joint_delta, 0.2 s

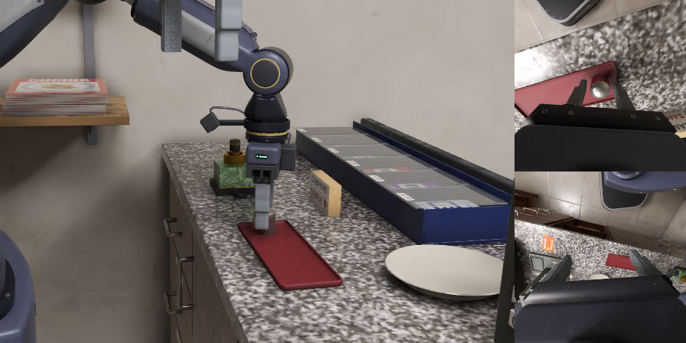R joints 6 -11 15 99 -17 94 8, 305 -268 309, 0 0 -100, 0 100 0, 110. L joints -26 60 3 69 -23 63 2, 538 -39 31, 0 0 -100, 63 78 0, 50. Torso joints 525. Camera 10 -859 348, 51 82 -25, 85 -52 3

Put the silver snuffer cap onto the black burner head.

L499501500499500501501460
